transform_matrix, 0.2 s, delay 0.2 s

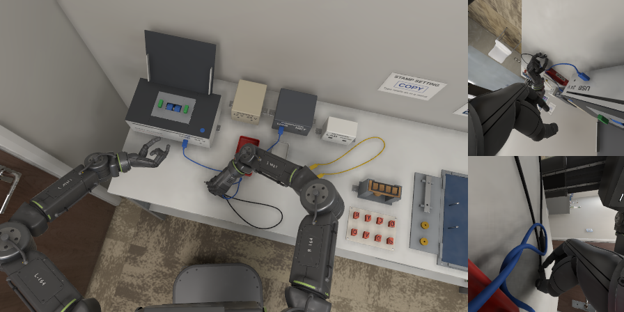R 485 -15 10, 21 64 -74, -93 35 4, 12, tips 11 22 104, 13 57 105, 6 37 62, -8 33 55, -18 33 50. L 587 131 166, 78 -63 2, 57 72 41, 14, tips 13 -21 104, 13 -58 106, 5 -36 62, -8 -34 55, -18 -33 50. Base. Camera 218 -74 1159, 31 -2 -95, -4 -100 1
right matrix: -0.291 -0.934 0.207 0.485 -0.685 0.355 0.637 -0.015 -0.668 0.044 -0.743 0.010; gripper: 0.012; thumb: 0.011 0.022 0.104; index: 0.013 0.057 0.105; middle: 0.006 0.037 0.062; ring: -0.008 0.033 0.055; little: -0.018 0.033 0.050
left matrix: 0.269 0.565 0.780 0.587 0.311 0.715 -0.626 0.131 -0.911 0.411 0.017 0.166; gripper: 0.014; thumb: 0.013 -0.021 0.104; index: 0.013 -0.058 0.106; middle: 0.005 -0.036 0.062; ring: -0.008 -0.034 0.055; little: -0.018 -0.033 0.050
base: 0.000 0.000 0.000

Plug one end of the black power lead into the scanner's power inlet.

right matrix: -0.292 -0.934 0.207 0.485 -0.685 0.355 0.636 -0.015 -0.667 0.043 -0.744 0.008; gripper: 0.006; thumb: 0.013 0.026 0.104; index: 0.013 0.053 0.105
left matrix: 0.270 0.565 0.780 0.587 0.312 0.715 -0.626 0.131 -0.911 0.412 0.017 0.166; thumb: 0.013 -0.020 0.104; ring: -0.008 -0.034 0.054; little: -0.018 -0.033 0.049
